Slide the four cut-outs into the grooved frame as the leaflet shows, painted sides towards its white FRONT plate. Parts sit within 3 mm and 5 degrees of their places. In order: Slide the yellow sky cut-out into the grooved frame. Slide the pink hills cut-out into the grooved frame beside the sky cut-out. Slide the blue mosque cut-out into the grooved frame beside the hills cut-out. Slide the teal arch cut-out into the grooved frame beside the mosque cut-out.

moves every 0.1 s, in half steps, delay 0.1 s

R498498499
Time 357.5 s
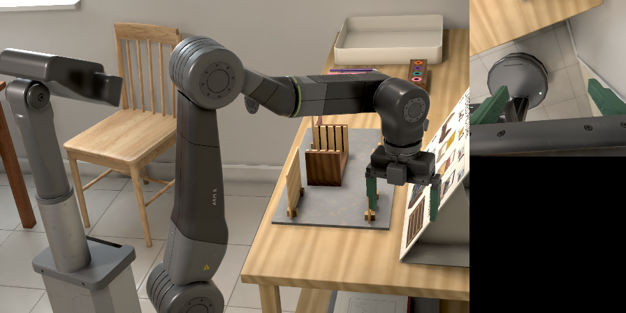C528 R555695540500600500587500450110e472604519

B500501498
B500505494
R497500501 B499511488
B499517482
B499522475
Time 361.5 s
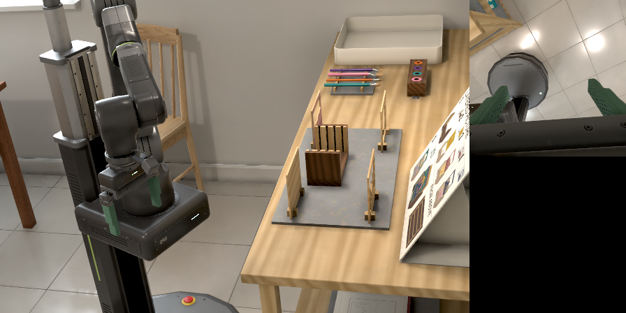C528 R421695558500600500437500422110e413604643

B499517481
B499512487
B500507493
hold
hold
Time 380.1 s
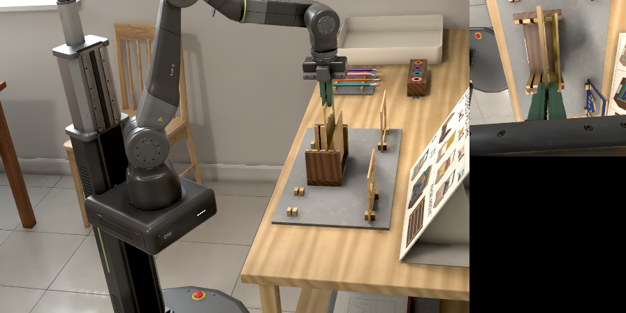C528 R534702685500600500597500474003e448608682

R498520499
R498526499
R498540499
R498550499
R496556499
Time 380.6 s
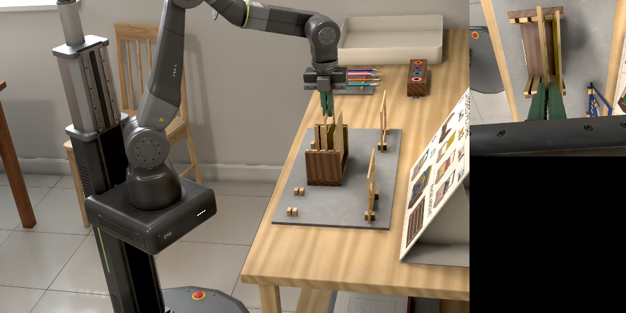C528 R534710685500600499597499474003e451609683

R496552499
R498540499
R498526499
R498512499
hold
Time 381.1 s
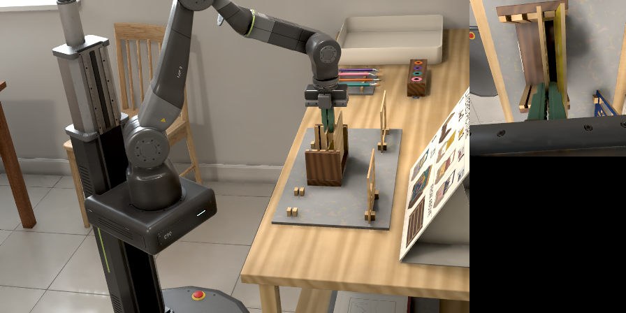C528 R534721685500600499597499474003e456611684

hold
R498498499
hold
hold
hold
R498498499500500500510
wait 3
R498494499
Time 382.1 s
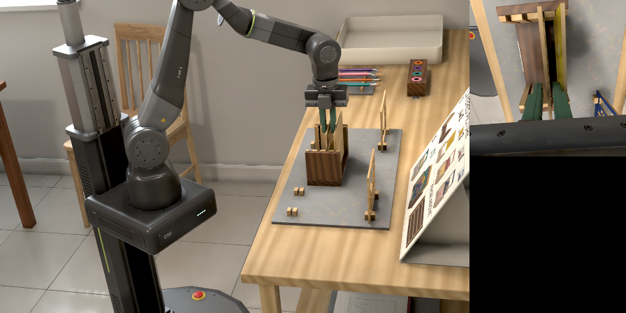C528 R534721685500600499597499474013e456611684

R498484499
R500468494
R503450482
R512444462
R523460434
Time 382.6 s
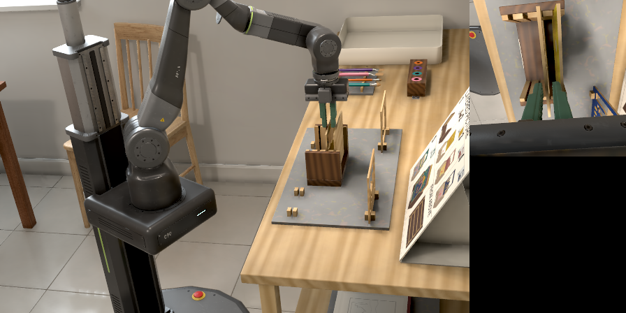C528 R535715683500600499597499474013e454610683

R531482411500500500523
R533496401
R533500401
R534502404
R534506404
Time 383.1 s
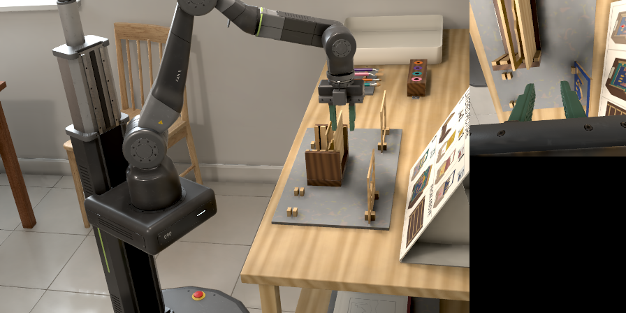C528 R543709661500600500597500474036e459612675

R531510405500500500500
R529510411
R524510424
R517510442
R510510461
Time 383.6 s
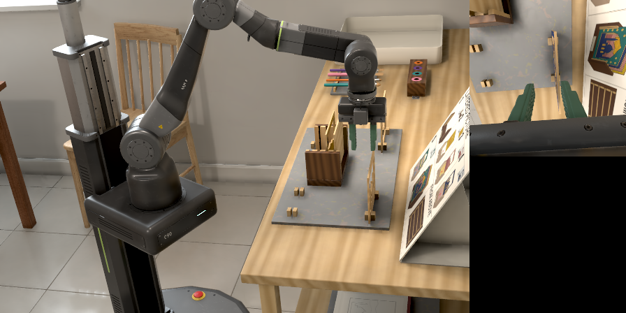C528 R552712637500600500597500474036e470619665

R506508479
R501504492
hold
hold
hold
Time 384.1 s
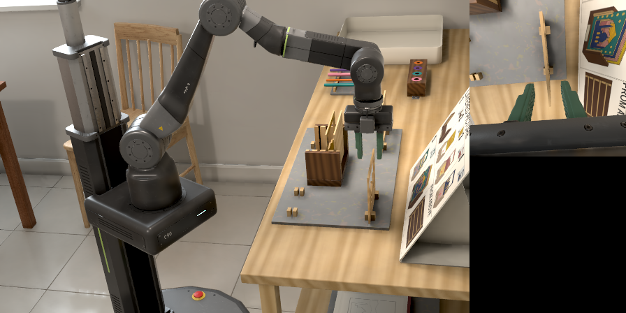C528 R554714631500600500597500474036e473621663

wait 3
R495498502
hold
R497498501
R498498499
hold
R498504499
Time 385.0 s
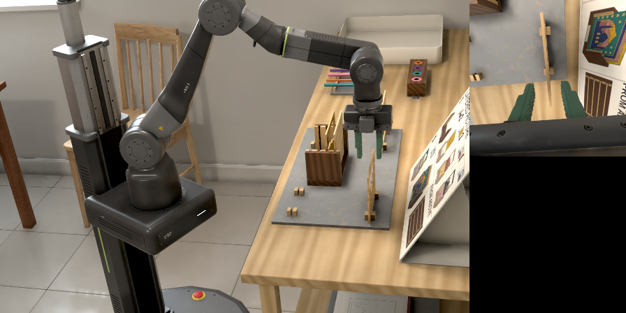C528 R554714632500600500597500474036e473621663

R498510499
R498524499
R498536499
R498540499
R497536501
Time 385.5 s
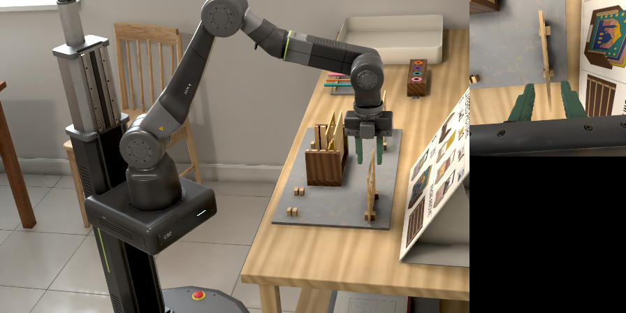C528 R554719632500600500597500474036e475623662

R496526500
R496516500
R498508499
hold
hold
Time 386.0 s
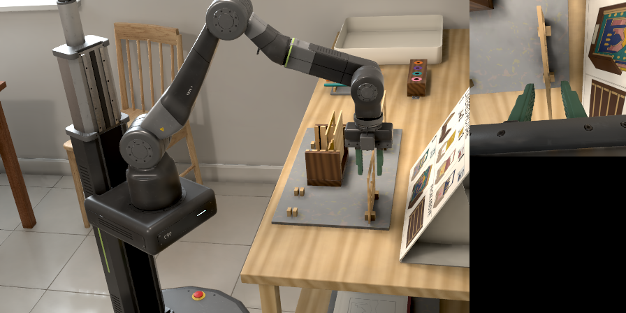C528 R554726632500600500597500474036e477624662

R498496499500500500464
hold
hold
hold
hold
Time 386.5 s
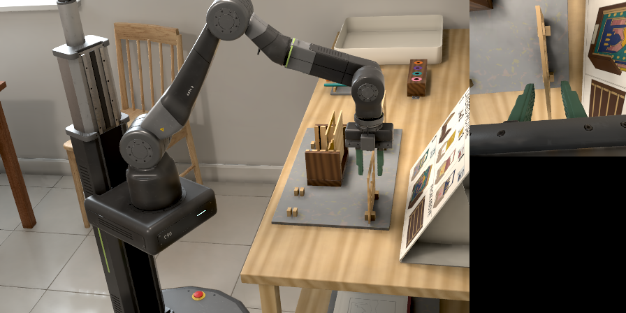C528 R554726632500600500597500474025e477624662

hold
hold
R496486500
R496470500
R497442503
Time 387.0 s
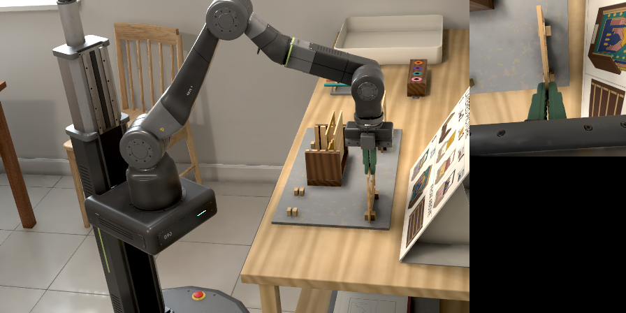C528 R554725632500600500597500474003e477624662

R496416505
R489400517
R484396532
R476404549
R469412561
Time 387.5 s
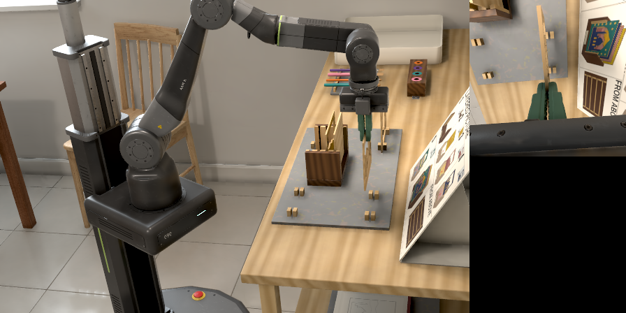C528 R552701637500600499597500474003e468618665

R464424574
R460436583
R458450591
R454460594
R453472598
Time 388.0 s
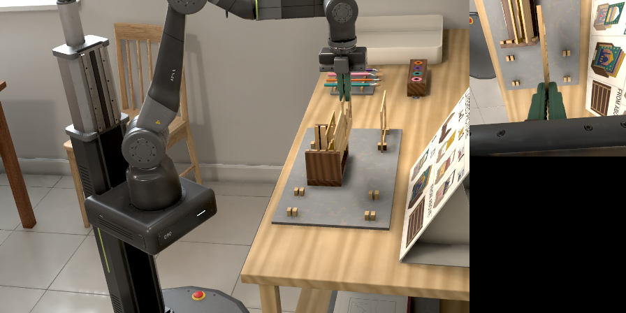C528 R542684658500600499597500474003e453609673

R452484600
R453506598
R456528590
R467550565
R484564532503498499500
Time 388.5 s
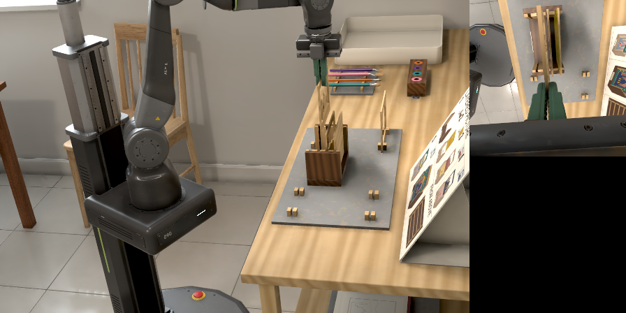C528 R530686684500600499597500474003e441605680

R494558511
R497538501
R496518499
hold
hold
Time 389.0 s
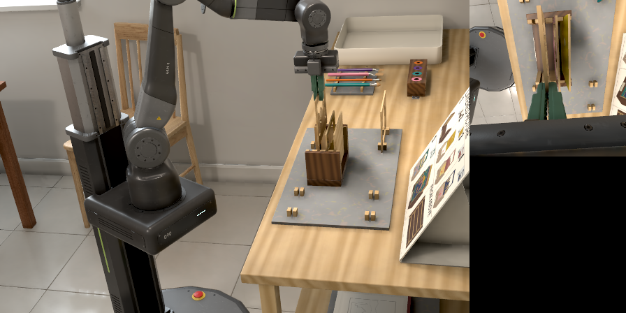C528 R529697686500600500597500475003e442605682

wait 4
R501500498
hold
hold
hold
R496502499
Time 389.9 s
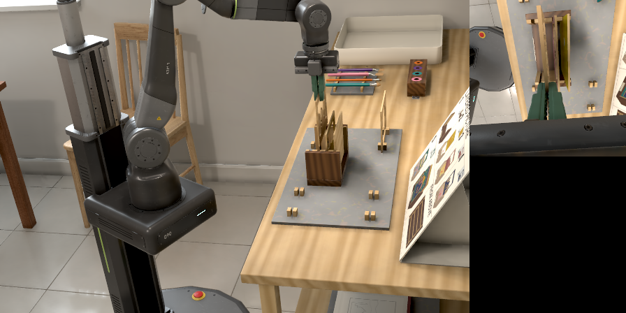C528 R529697686500600500597500475003e442606682

R496504499500502500500
R496510499
R499514497
R499516497
R496516499
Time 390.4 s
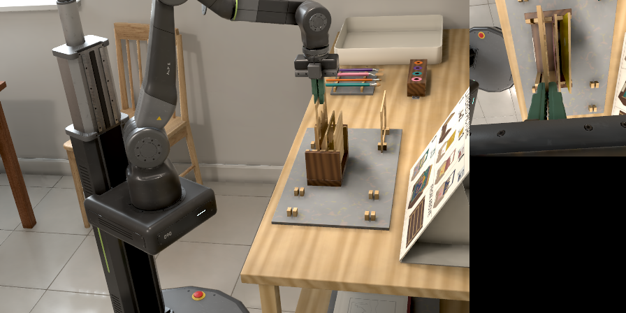C528 R529700686500600500597500474003e443606682

R496516499
R498518499
R498522499
R498528499
R498538499
